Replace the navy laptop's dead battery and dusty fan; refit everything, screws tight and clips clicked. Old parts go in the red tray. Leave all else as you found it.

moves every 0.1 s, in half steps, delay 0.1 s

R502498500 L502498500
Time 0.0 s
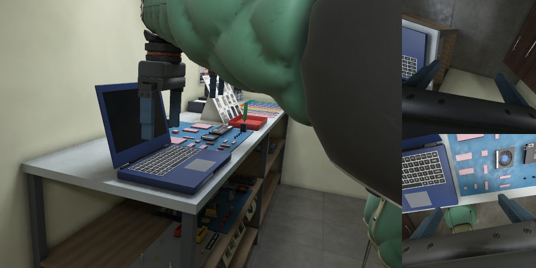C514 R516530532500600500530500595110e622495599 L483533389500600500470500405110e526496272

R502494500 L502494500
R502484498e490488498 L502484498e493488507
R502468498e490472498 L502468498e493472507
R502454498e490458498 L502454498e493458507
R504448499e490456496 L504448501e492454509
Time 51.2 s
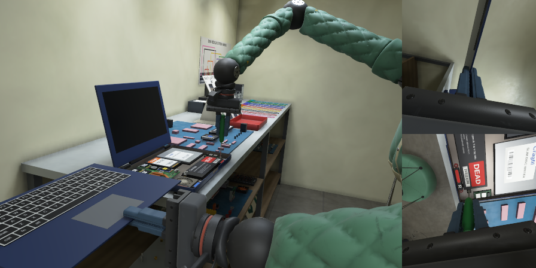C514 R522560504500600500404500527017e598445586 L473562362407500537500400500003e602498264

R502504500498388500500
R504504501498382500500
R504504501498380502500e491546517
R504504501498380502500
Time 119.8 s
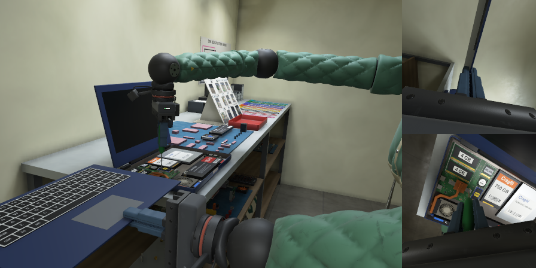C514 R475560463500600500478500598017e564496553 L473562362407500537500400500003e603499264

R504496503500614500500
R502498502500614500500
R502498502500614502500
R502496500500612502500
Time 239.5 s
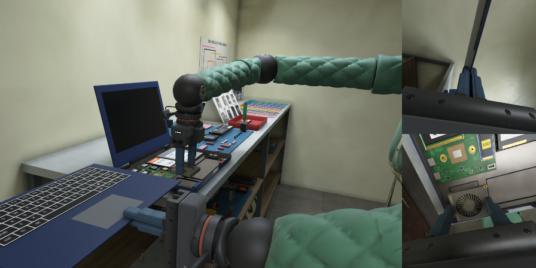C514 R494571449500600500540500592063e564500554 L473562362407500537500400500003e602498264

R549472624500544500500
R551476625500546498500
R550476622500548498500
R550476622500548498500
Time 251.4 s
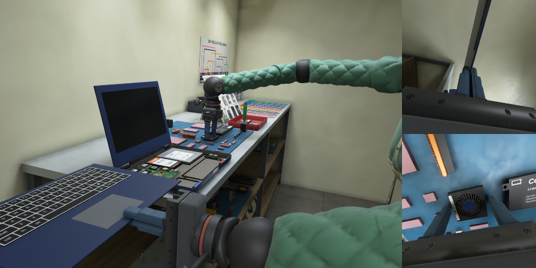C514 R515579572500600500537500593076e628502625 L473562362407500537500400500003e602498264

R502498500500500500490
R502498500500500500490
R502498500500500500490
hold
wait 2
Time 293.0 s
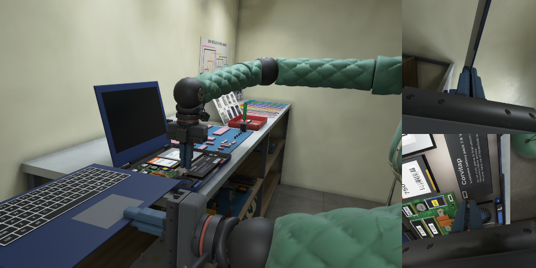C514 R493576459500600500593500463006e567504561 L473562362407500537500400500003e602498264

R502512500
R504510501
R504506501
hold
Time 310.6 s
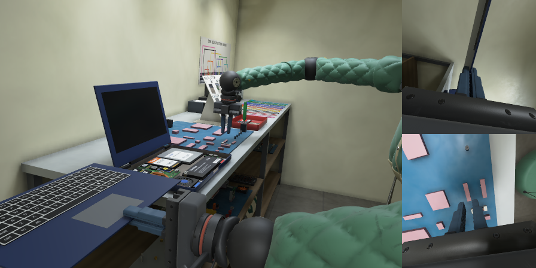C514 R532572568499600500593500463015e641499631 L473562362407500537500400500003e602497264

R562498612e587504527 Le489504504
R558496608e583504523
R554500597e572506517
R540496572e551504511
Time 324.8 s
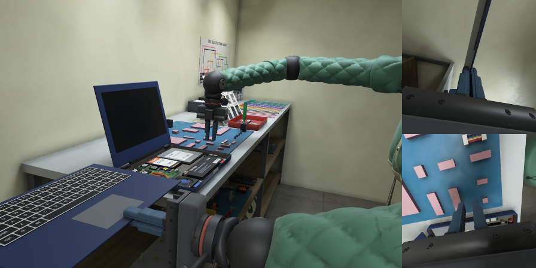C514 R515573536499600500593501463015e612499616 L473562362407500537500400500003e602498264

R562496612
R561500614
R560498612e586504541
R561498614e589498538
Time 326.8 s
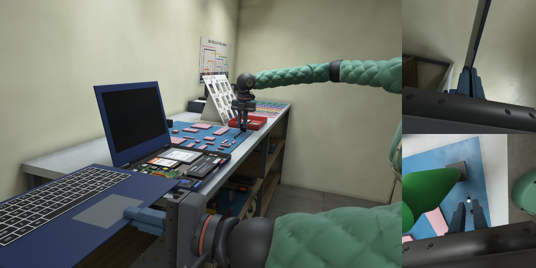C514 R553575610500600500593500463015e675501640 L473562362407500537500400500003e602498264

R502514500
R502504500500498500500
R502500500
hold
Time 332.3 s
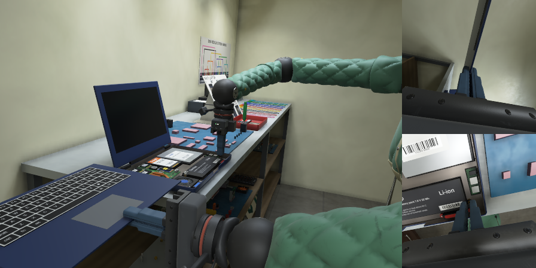C514 R522578504500600500537500593006e598502604 L473562362407500537500400500003e602497264

R504512501
hold
hold
hold
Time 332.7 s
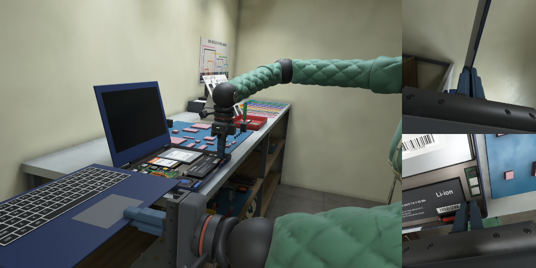C514 R522580504500600500537500593006e598504604 L473562362407500537500400500003e602497264

hold
hold
R502498500500500500510
R502498500500500500509
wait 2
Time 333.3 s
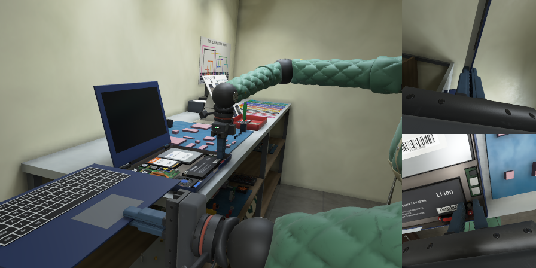C514 R522581504500600500537500593015e598504604 L473562362407500537500400500003e602497264

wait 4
R502478500
R504454503
R505426507500504500500
R509414518500508500506
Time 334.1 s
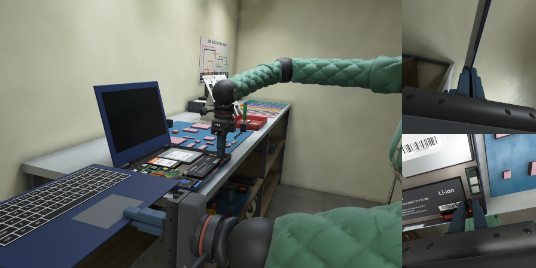C514 R522576505500600500537500593015e598502604 L473562362407500537500400500003e602497264

R518430558500524500500e535468531
R529458601500540500511e567478556 Le491512503
R539484627500550500500e588492568
R540496629500552500505e590504564
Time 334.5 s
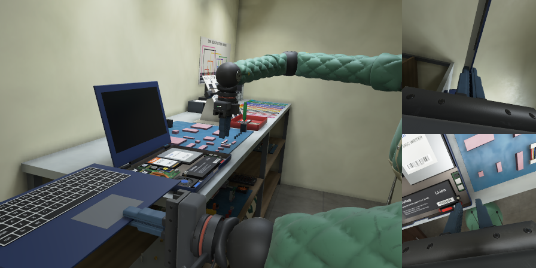C514 R525563515500600500552500586026e607494612 L473562362407500537500400500003e601497265

R538496630500554500500e593504561
R539498625500552500506e588506552
R538498629500552500500e593502549
R538498629500552500505
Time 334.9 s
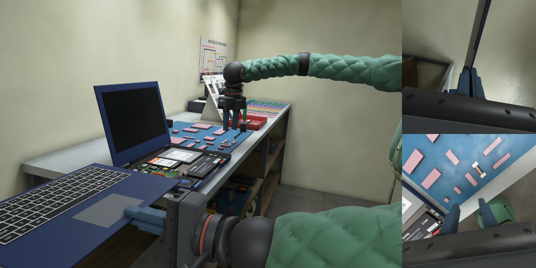C514 R533563542500600500580500561037e628494625 L473562362407500537500400500003e602498264

R540498629500552500500
R540494631502552500503
R539498627502552500500e579506526
R538498630500554498500e575500521
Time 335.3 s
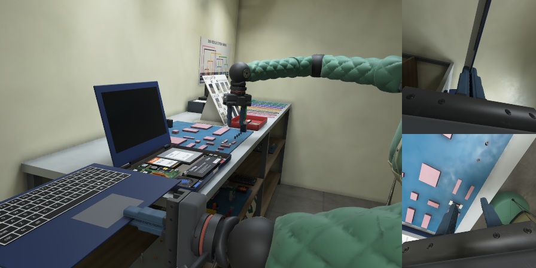C514 R541563568500600500596500527045e649496634 L473562362407500537500400500003e602498264

R540498631500554500500e578504520
R540500629500552500500e571506514
R538498620500548500500 Le489504504
R532498607502542500500
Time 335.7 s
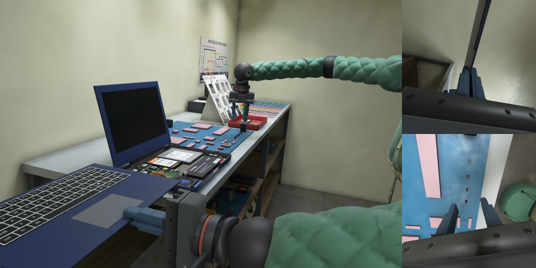C514 R549563595500600500599500489045e667496639 L473562362407500537500400500003e602498264

R526492584502534500500
R520502558500524500500
R509498528500512500500
hold
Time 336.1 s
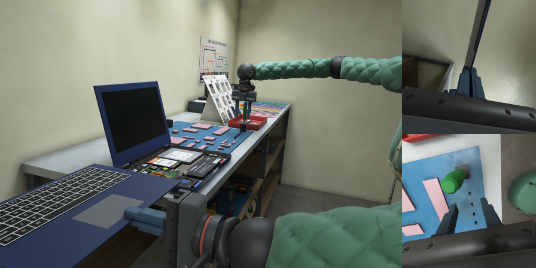C514 R554563613500600500594500465045e677496640 L473562362407500537500400500003e602498264

hold
hold
hold
R508498514
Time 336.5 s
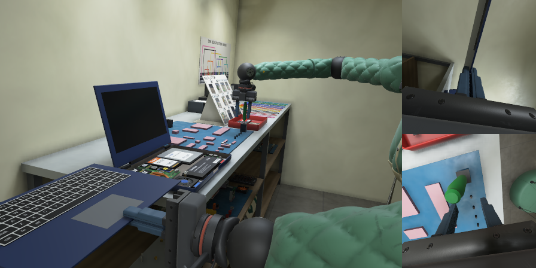C514 R554563614500600500593500463045e678496640 L473562362407500537500400500003e601498264

R513498529
R519498542
R521498544
R517500540
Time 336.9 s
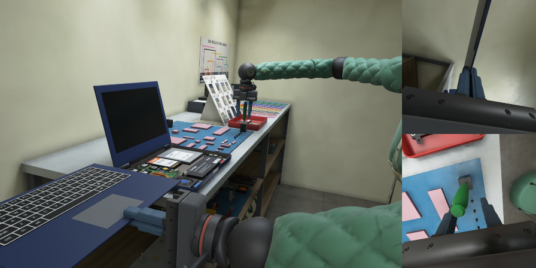C514 R556563619500600500593500463045e681497640 L473562362407500537500400500003e602498264

R513500529
R507498516
hold
hold
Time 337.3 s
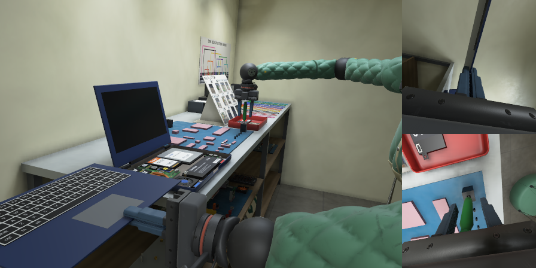C514 R558563625500600500593500463045e684497640 L473562362407500537500400500003e602498264

R504498501500500500460
R504498501500500500460
R502498500500500500460
R502498500500500500469
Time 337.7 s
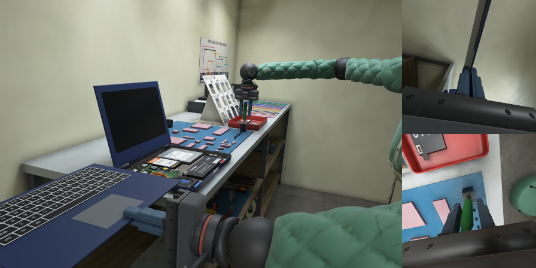C514 R559563625500600500593500463020e684497640 L473562362407500537500400500003e601498264

hold
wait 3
R502482500
R502464500
R502454500
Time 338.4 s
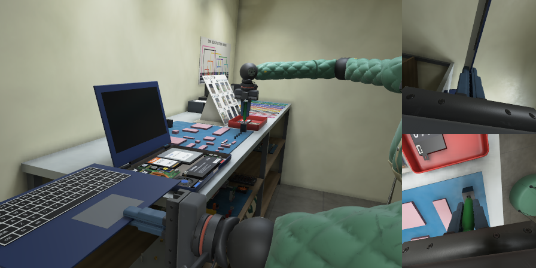C514 R558562625500600500593500463017e684497640 L473562362407500537500400500003e602498264

R502452500
R502448498
R500448490500494500500
R489466458500476500500e474484497
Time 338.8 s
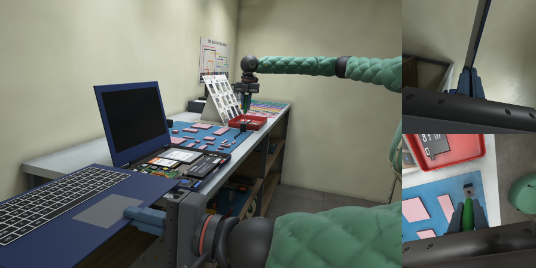C514 R558552625500600500593500463017e684495640 L473562362407500537500400500003e602498264

R477486421500456500500
R470496393500440500500
R466500382500434500500
R466502380500434500500e421492488
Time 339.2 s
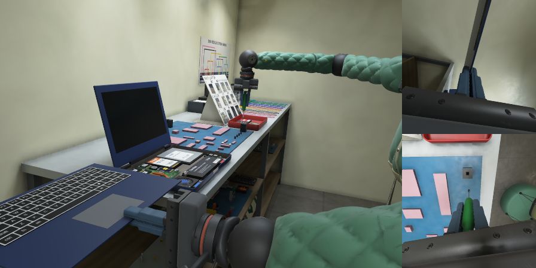C514 R554548611500600500600500490017e677493640 L473562362407500537500400500003e602498264

R466504378498432500500
R468500381498432500500
R468502381498432500500
R466500380498432502500e407498476
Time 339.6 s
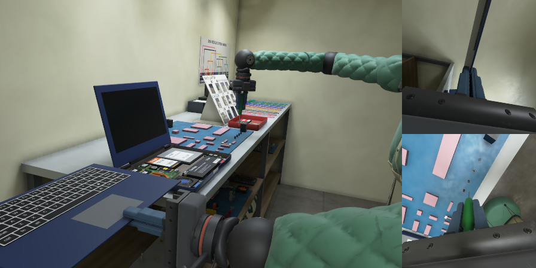C514 R547549586501600500593499538017e662491637 L473562362407500537500400500003e602498264

R466502378498432502500e404496471
R466502378500432502500e399492464
R468504379500432500500
R466500378500432500500
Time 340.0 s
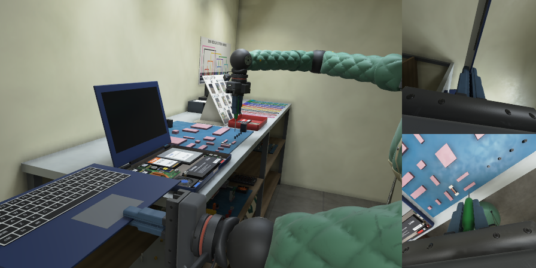C514 R539550561500600500564500577017e644490632 L473562362407500537500400500003e601498264

R468500383498434500500
R467502385498434500500e398504446
R466500382500434502500e395498437
R466500380500434502500e398500433
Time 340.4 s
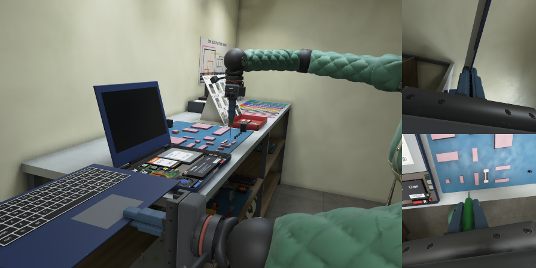C514 R531551536501600500520500598017e623490622 L473562362407500537500400500003e602498264

R468502381500434502500e399508428
R473508398498442500500e418512437
R478516417498452500500e431512443
R489526449500470502500e454520462
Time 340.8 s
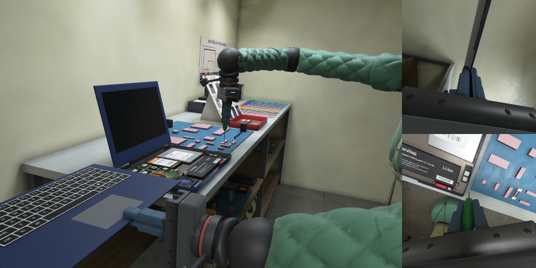C514 R524552511501600500474500597017e604490609 L473562362407500537500400500003e602498264

R496530479500486502500
R501522496
hold
hold
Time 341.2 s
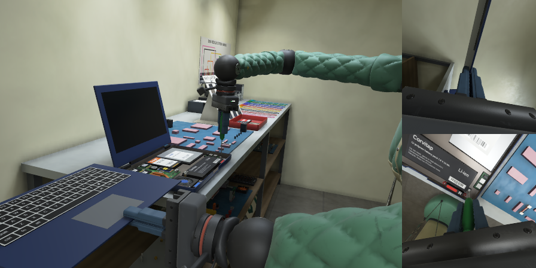C514 R522558504500600500460500592017e599493605 L473562362407500537500400500003e602498264

hold
R502502500500462500500
R502506500500430500500
R502508500500444500500
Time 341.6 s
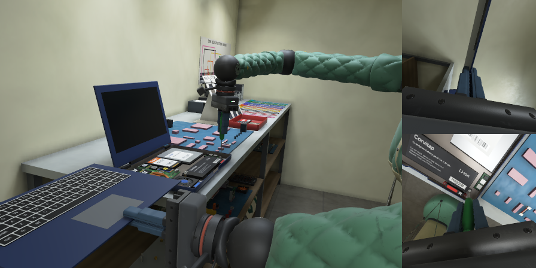C514 R522558504500600500453500588017e599494604 L473562362407500537500400500003e602498264

R502504502500478502500
R502504502
R502504500500506500500
R502502500500544500500e490502490
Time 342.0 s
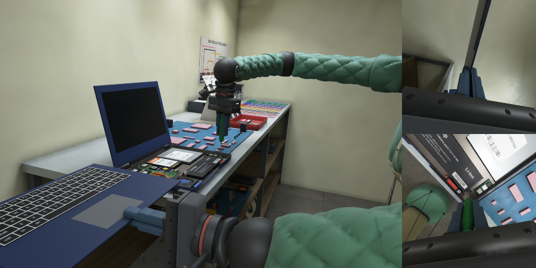C514 R522560504500600500432500573017e599495605 L473562362407500537500400500003e602498264

R502502500500586500500
R502502500498610502500
R502502500498614502500e495502495
R502502502498616502500
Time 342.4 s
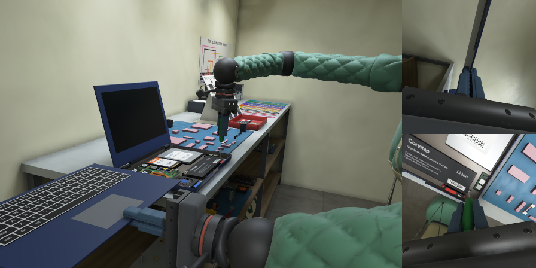C514 R522560504500600501475500597017e598495604 L473562362407500537500400500003e601498264

R502502502500616500500
R502502500500614500500
R504502501500614502500e495502495
R504502501500614502500
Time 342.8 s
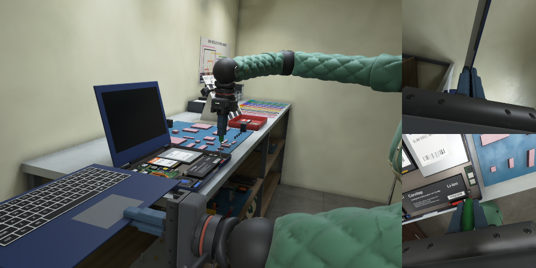C514 R521560505501600500553499585017e598494604 L473562362407500537500400500003e602498264

R504502501500614502500
R504502501500616502500e495500495
R504502501500612502500
R504502501498616502500
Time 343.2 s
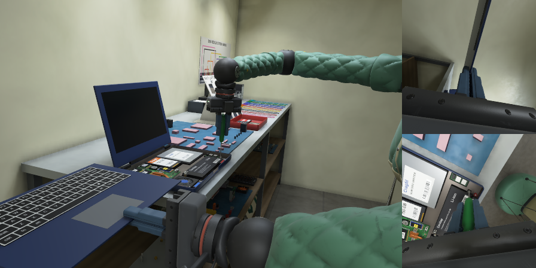C514 R522560505500600501598500521017e599493604 L473562362407500537500400500003e602498264

R504502501500614500500
R504502501498614500500e491502492
R504502501500616500500 Le487504504
R504502501500614502500
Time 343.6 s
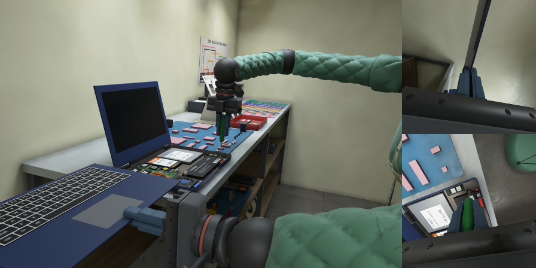C514 R522560505500600500582500443017e599493604 L473562362407500537500400500003e602498264

R504502499500614500500e493500493
R504502499500612500500
R502502498500612500500
R502500500500614500500
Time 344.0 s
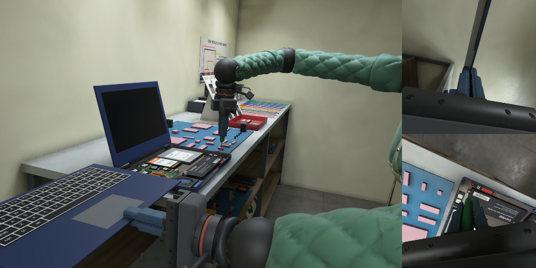C514 R522560504500600501516501401017e599491604 L473562362407500537500400500003e602498264

R502500500498616500500
R504500501498616502500e495498495
R504500499500614502500
R502500498500612500500
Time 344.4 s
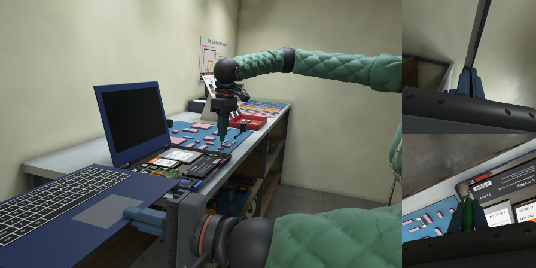C514 R522560504500600500439500421017e599491604 L473562362407500537500400500003e602498264

R502500500500614498500
R502500500498612500500
R502500500498614500500e490500490
R502500500498592500500
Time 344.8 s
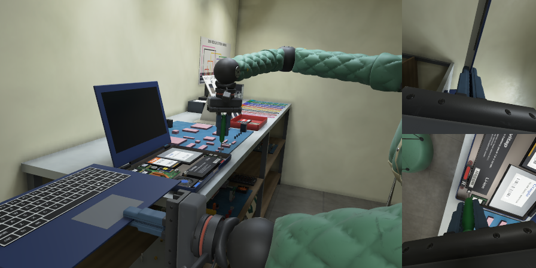C514 R522560504500600500401500490017e599490604 L473562362407500537500400500003e602498264

R502500500500550500500
R502500500500514500500
hold
hold
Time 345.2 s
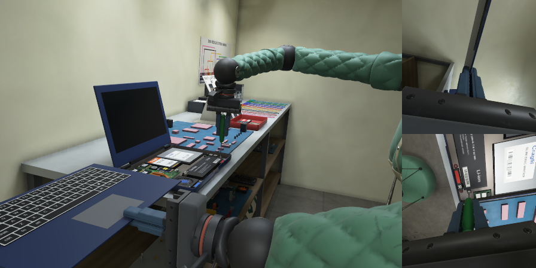C514 R522560504500600500405500531017e598489604 L473562362407500537500400500003e601497265

R504496501
R504492501500492502500
R504492501500454500500
R504492501500414500500
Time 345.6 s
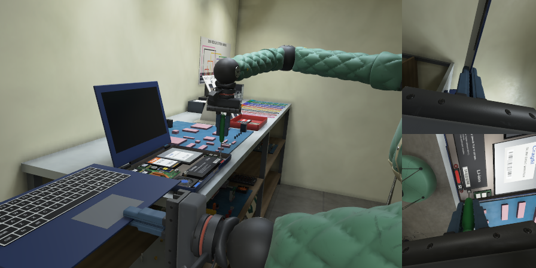C514 R522560504500600500404500530017e598489604 L473562362407500537500400500003e601497264

R504496501500392500500
R504496501500386500500e491510492
R504498501500388500500
R502498500500388500500e493508495
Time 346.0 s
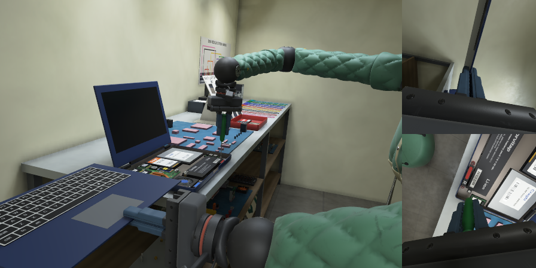C514 R522560504500600500408500462017e598490604 L473562362407500537500400500003e602497264

R502498502500388500500
R504496503500388500500
R504498503500386500500e496508497
R504496503498386500500
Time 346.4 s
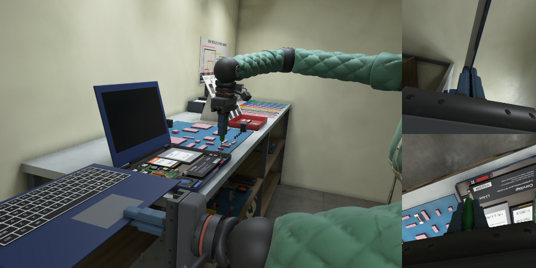C514 R522560504500600501462501407017e598491604 L473562362407500537500400500003e601497264

R502496502498388500500
R502496502500386500500e493508495
R502498502500388502500
R502496500500388502500
